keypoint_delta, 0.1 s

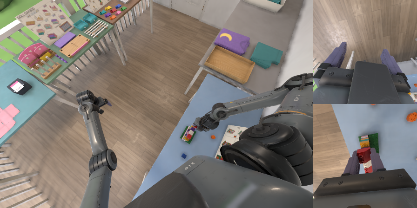R 301 788 96, 0 100 1, 83 0 -55, 31. L -397 751 226, 0 100 0, 85 0 53, 94. Base. Camera 1731, 0 95 32, 100 0 0

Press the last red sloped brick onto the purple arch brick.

R488508483526500481474500515 B500500500
